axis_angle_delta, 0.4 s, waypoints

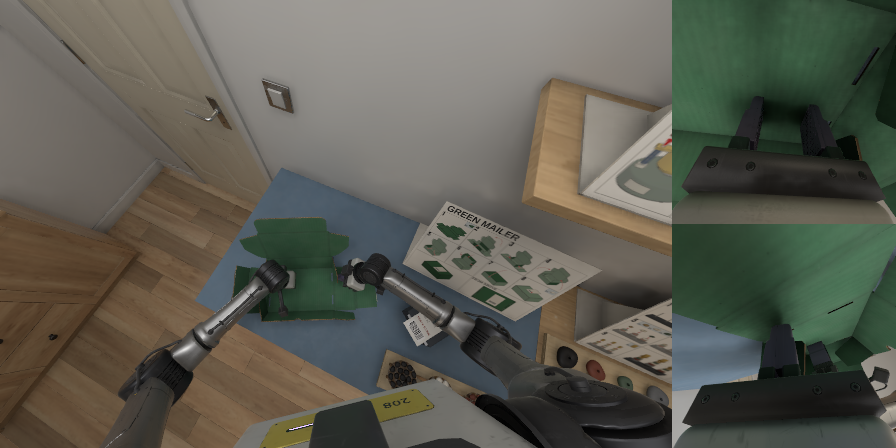R 318 -59 32, 7 53 -85, -88 43 19, 0. L 346 150 15, 0 0 -100, 17 99 0, 45. Base. Head -12 69. Camera 215 -11 852, 36 -7 -93, -20 -98 0

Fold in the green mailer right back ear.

right position: -0.4 3.2 0.5; rotation: -0.50 -0.70 0.51 25.0
left position: -0.4 0.3 -1.4; rotation: 0.87 0.46 0.17 0.3; gripper: 4.6
base: 0.0 0.0 0.0
